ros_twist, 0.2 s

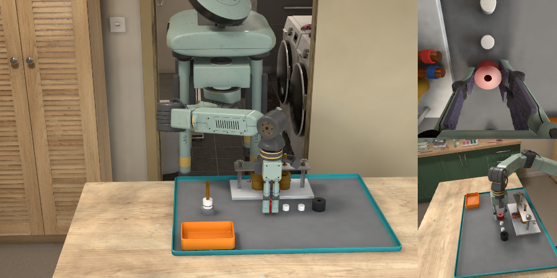R 744 114 28, 0 0 -100, 100 0 0, 37. Base. Camera 2307 -104 879, -92 2 -38, 3 100 0

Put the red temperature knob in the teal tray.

twist: {linear: {x: -0.001, y: -0.003, z: -0.008}, angular: {x: 0.00, y: 0.00, z: 0.00}}
gripper: {position: 0.058}
cmd_vel: {linear: {x: 0.000, y: 0.000}, angular: {z: 0.00}}
